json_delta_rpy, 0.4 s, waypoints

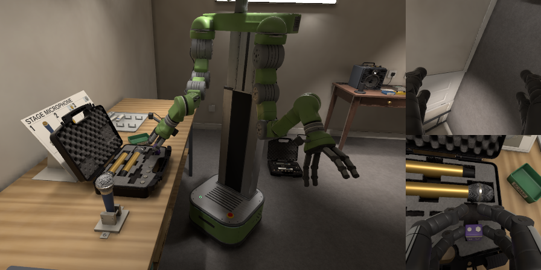R 562 -62 107, 23 -58 -78, -80 -57 19, 11, tips 18 -14 145, 18 12 145, -18 20 146, -18 -19 146. L 408 612 173, 45 56 -70, -28 -65 -70, 126, tips 18 74 147, 18 -74 147, -18 -74 147, -18 74 147. Base. Camera 1099 686 590, -69 -58 -44, -66 76 3

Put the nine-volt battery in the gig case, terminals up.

{"right": {"position": {"x": 4.2, "y": -1.5, "z": -3.1}, "rotation": {"roll": -0.3, "pitch": -1.5, "yaw": 0.5}, "grip": 0.00, "thumb": {"thumb_x": 0.0, "thumb_y": 4.7, "thumb_z": -2.8}, "index": {"index_x": 0.0, "index_y": -7.6, "index_z": -2.2}, "middle": {"middle_x": 0.0, "middle_y": -13.7, "middle_z": -5.5}, "ring": {"ring_x": 0.0, "ring_y": 13.8, "ring_z": -5.2}}, "left": {"position": {"x": 0.2, "y": -0.4, "z": 0.2}}, "base": {"forward": -0.3, "left": -0.2, "turn_left": 0.0}}
